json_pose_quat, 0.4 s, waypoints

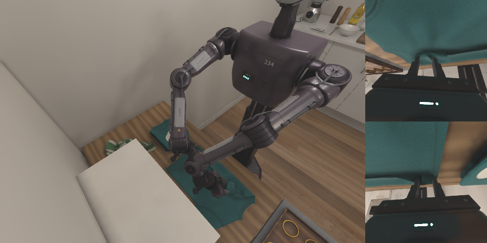R 381 -104 844, -61 1 -80, -1 -100 0, 33. L 427 159 849, -52 31 -79, -50 -86 0, 33. Base. Camera 781 280 1725, -42 -51 -75, -75 66 -3
{"right": {"position": [0.381, -0.104, 0.844], "rotation": [0.003, -0.947, 0.003, 0.320], "gripper": 0.033}, "left": {"position": [0.427, 0.159, 0.849], "rotation": [0.084, -0.914, 0.247, 0.309], "gripper": 0.033}, "base": [0.000, 0.000, 0.000]}

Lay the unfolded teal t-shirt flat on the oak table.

{"right": {"position": [0.388, -0.104, 0.849], "rotation": [0.002, -0.951, 0.004, 0.310]}, "left": {"position": [0.434, 0.155, 0.853], "rotation": [0.081, -0.918, 0.248, 0.299]}}
